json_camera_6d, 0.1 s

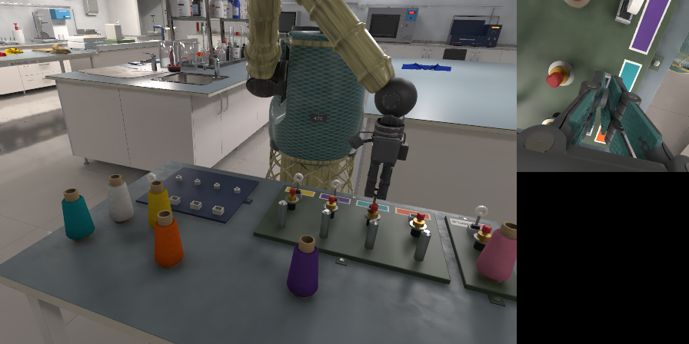R 295 45 800, -3 91 42, 34 -39 86, 7. Camera 455, 3 -90 -43
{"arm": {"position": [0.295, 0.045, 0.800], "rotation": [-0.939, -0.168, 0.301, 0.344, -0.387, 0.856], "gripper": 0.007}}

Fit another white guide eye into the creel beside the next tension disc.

{"arm": {"position": [0.296, 0.049, 0.802], "rotation": [-0.939, -0.169, 0.299, 0.342, -0.389, 0.855], "gripper": 0.000}}
